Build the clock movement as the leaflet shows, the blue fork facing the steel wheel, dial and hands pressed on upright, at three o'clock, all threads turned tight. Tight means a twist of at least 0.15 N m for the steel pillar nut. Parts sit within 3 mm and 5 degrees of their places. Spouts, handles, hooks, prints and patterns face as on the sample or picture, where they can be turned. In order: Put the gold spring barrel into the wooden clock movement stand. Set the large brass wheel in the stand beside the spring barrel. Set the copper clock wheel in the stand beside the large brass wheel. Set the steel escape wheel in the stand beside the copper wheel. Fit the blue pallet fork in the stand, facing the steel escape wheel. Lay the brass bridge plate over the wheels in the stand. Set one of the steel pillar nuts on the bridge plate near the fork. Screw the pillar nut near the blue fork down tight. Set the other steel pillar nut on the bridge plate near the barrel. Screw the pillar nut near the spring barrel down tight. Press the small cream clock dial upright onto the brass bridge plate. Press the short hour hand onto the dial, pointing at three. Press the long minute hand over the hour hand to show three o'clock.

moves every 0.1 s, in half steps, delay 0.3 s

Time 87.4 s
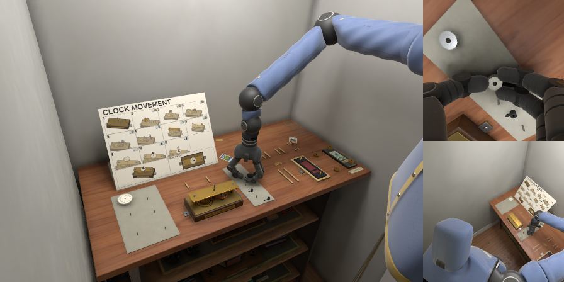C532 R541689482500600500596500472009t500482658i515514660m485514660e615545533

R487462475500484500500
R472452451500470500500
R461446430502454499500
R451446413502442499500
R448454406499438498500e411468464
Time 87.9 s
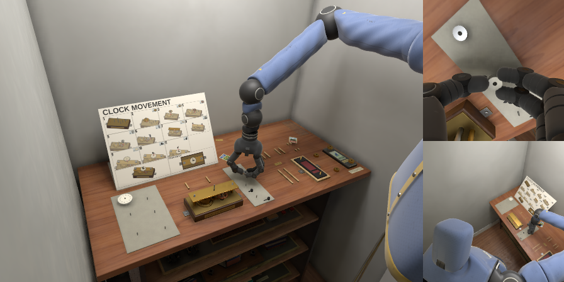C532 R539681479500600500598500478009t500482658i515514660m485514660e615540533

R452462414499444498500e417470463
R462470429500454500500e436480468
R479484457500472500500e462494479
R489494479500486500500e481500490
R495502491e495504498
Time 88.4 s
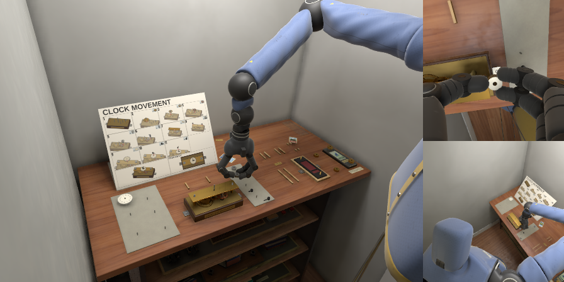C532 R527669459500600500596500527009t500482658i515514660m485514660e593531525

R500506496
hold
R501500497
hold
hold
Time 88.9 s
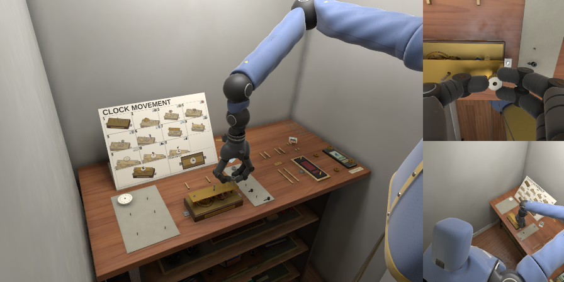C532 R524668453500600500592500540009t500482658i515514660m485514660e587530521

hold
hold
R502498499
hold
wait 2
R501504497502500499500
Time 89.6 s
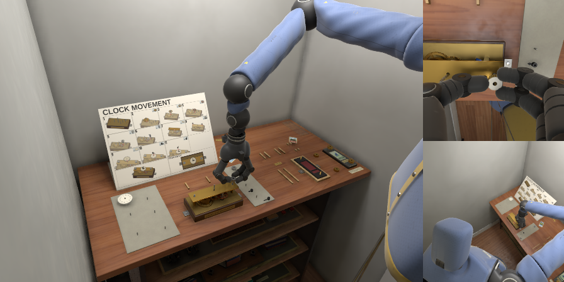C532 R524668453500600500592500540009t500482658i515514660m485514660e587531521

R500508500504500498500
R499510498
R501506497
R503506496
R503504496
hold
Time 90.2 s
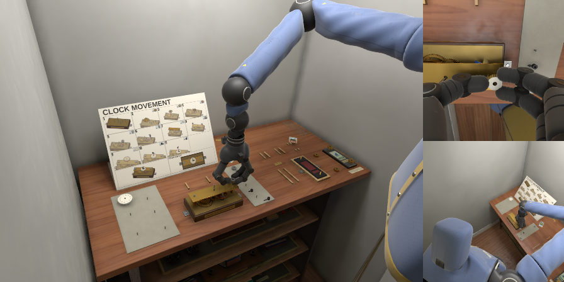C532 R524670453501600502592498540009t500482658i515514660m485514660e586532521

R501500497
hold
R501498497
hold
R501500497
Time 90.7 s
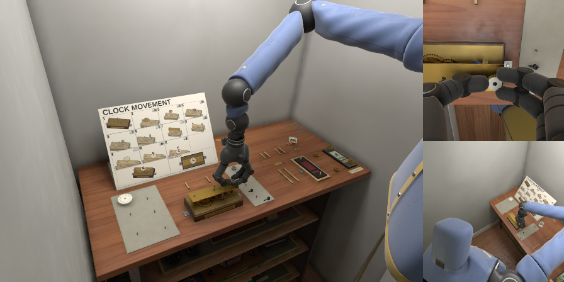C532 R524671453501600502592498540009t500482658i515513660m485514660e585533521

R501500497500504500500
R501500497500522500500
R501500497501546502500
R501500497501570502500e510516506
R501500497501586502500
R501500497501592502500
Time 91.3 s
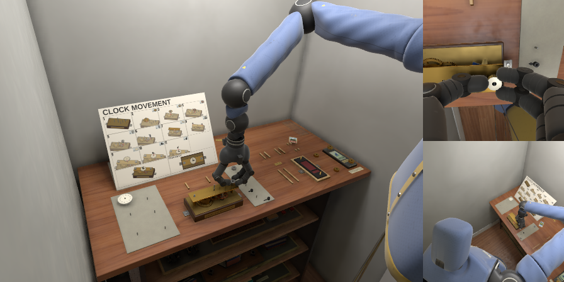C532 R524672453501600502595498530010t500482658i515513659m485514660e586534521

R501500497501592502500
R501500497499594503500e516522509
R501500497499594503500
R501500497501594502500
R501500497501586502500
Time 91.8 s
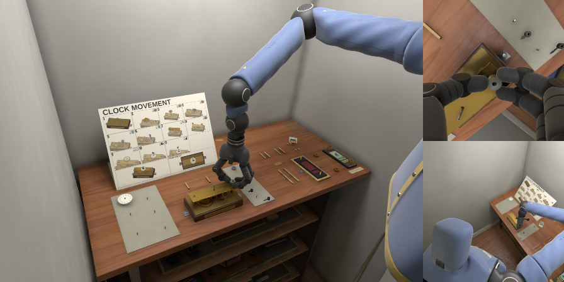C532 R524672454501600501589499454010t500482658i515513659m485514660e588539522

R501500497501556502500
hold
hold
hold
Rt500502499i500498499m500497499
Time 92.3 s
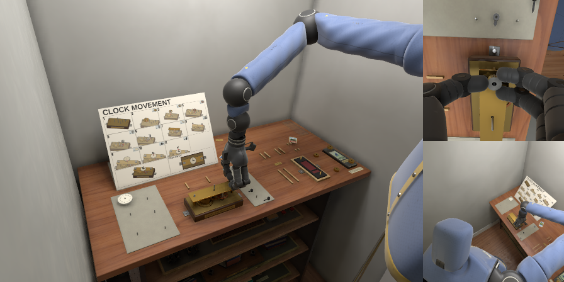C532 R524672454500600500540500409010t500482658i515513659m485514660e592544524

Rt500501500i500499500m500499500
Rt500499500i500502500m500502500
Rt500497500i500503500m500503500
Rt500496500i500504500m500504500
hold
Rt500499500i500503500m500503500
Rt500501500i500503500
R501492497i500502501
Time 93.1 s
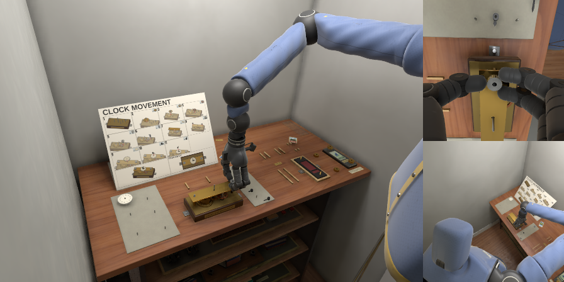C532 R524672454500600500540500409017t500478659i515517659m485518660e592544524

R501484497e499488503
R501480497
R502478495
R504482491
R504490486
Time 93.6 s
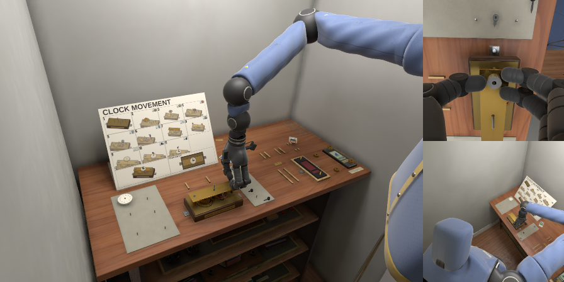C532 R524670454500600500540500409019t500478659i515520660m485520660e592543524

R505498484
R505502484
R505506488
R503510494
R501510497
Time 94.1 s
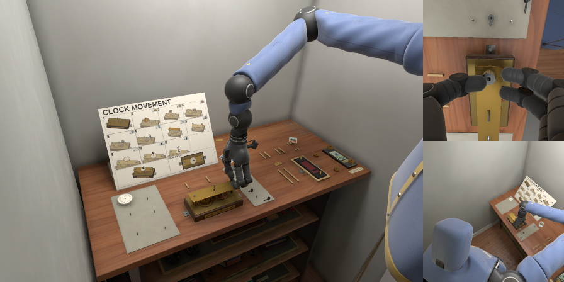C532 R525668451500600500540500409019t500478659i515520660m485520660e591541524

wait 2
Rt500499503
hold
R508506498
R519506501t500498504
R526508498
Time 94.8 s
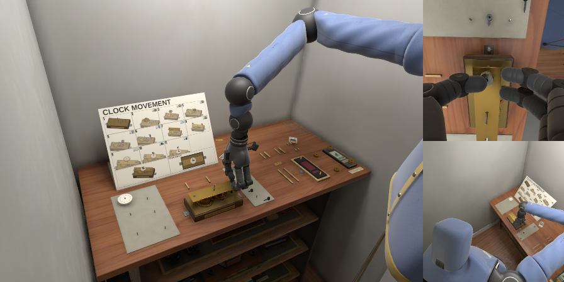C532 R525669451499600501540501409018t500479657i515520660m485520660e591542524

R524508485
R513508473t500496504
R497508465t500496505
R482508471
R470508486t500496505e477506487
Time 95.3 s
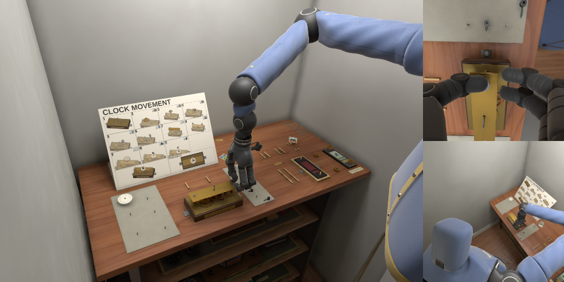C532 R529669450499600501540501409017t500480657i515520660m485520660e593542525

R471508504e490502494
R479508520t500494505e506500503
R494508528t500493505e522506511
R511506530t500492506e534508518
R524506524t500491506e538504521
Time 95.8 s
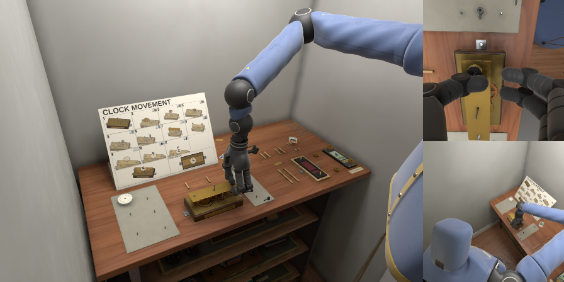C532 R524669446499600501540501409016t500482658i515520660m485520660e586542521

R533508507
R534508491t500492505
R527510479t500493505
R514510470
R499510464
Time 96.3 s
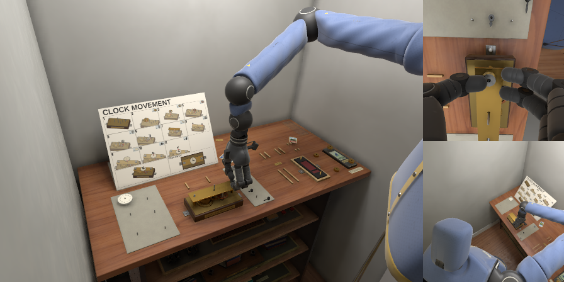C532 R526669452499600501541501409019t500479658i515520660m485520660e592541524

R485512472t500499504
R474512485t500500504
R471512502t500500504
R479510516t500499504
R493510524
